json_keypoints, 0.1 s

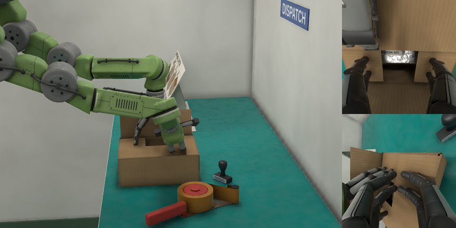R 618 -1 125, 20 70 -69, 15 -71 -68, 8, tips 18 -12 147, 18 12 147, -18 3 145, -18 -12 147. L 560 73 113, 1 1 -100, -100 3 0, 126, tips 19 74 146, 18 -74 147, -18 -73 147, -18 74 146. Base. Camera 450 -1563 765, 9 94 -32, 99 -11 -2
{"right": {"points": [594.3, -84.4, 207.2, 616.3, 9.3, 134.2, 620.4, -10.5, 115.3], "thumb": [18.2, -11.8, 146.9], "index": [18.4, 11.8, 146.5], "middle": [-18.4, 3.4, 144.6], "ring": [-18.4, -11.8, 147.1]}, "left": {"points": [559.7, 71.5, 233.1, 487.3, 75.7, 112.8, 633.3, 70.6, 113.4], "thumb": [18.6, 74.1, 146.3], "index": [18.4, -74.0, 146.6], "middle": [-18.4, -73.4, 146.7], "ring": [-18.4, 73.9, 146.3]}, "base": [0.0, 0.0, 0.000]}

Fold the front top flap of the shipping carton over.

{"right": {"points": [591.6, -82.6, 197.9, 613.2, 11.6, 125.5, 617.3, -8.0, 106.5], "thumb": [18.2, -12.3, 147.2], "index": [18.4, 12.4, 147.2], "middle": [-18.4, 22.4, 149.6], "ring": [-18.4, -11.3, 147.0]}, "left": {"points": [560.1, 71.9, 238.4, 487.3, 76.2, 118.3, 633.2, 71.1, 118.5], "thumb": [18.3, 74.7, 146.1], "index": [18.4, -71.5, 147.8], "middle": [-18.4, -72.2, 147.1], "ring": [-18.4, 74.2, 146.8]}, "base": [-0.1, 0.0, 0.000]}
